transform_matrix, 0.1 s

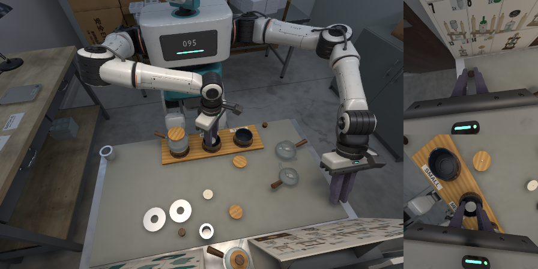R 395 38 58, 0 0 -100, 78 -62 0, 33. L 672 400 37, 47 1 -88, 3 -100 0, 20. Base. Camera 815 -30 648, -61 5 -79, 13 99 -4
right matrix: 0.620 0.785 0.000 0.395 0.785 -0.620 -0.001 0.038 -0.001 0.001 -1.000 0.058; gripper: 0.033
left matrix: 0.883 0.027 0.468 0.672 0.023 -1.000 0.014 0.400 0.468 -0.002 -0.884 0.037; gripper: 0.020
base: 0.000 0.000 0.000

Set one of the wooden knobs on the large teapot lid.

right matrix: 0.620 0.785 0.000 0.395 0.785 -0.620 -0.002 0.038 -0.001 0.001 -1.000 0.073
left gripper: 0.014
